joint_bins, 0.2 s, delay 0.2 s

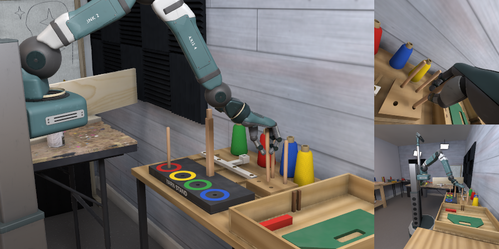R joints 37 53 102 -22 0, 571 -372 154, 15 -11 -98, 78 -60 19, 5, tips 16 36 124, 24 55 125, 6 56 125. Torso joints 800. Base. Camera -571 -1180 612, 68 68 -26, 70 -71 -3

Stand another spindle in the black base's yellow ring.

119 109 161 115 128 0 128 128 128 128 128 128 128 128 128 128 128 128 128
